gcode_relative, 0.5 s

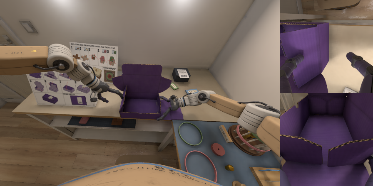R 446 -111 820, 4 91 -40, 100 -5 0, 126, tips 0 -91 134, 0 87 137. L 437 157 921, 8 -39 -92, 3 92 -39, 90, tips 0 51 146, 0 -56 145. Base. Head 0 49. Camera 101 0 1364, 66 0 -75, 0 -100 0

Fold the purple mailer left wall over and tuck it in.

T1 M100 (thumb) 0.0 1.0 0.2
T2 G91 G1 X5.8 Y-27.6 Z-8.0 A-0.4 B-4.3 C0.9 S46.5
T2 M100 (thumb) 0.0 -17.5 -1.1
T2 M100 (index) 0.0 27.8 -0.2
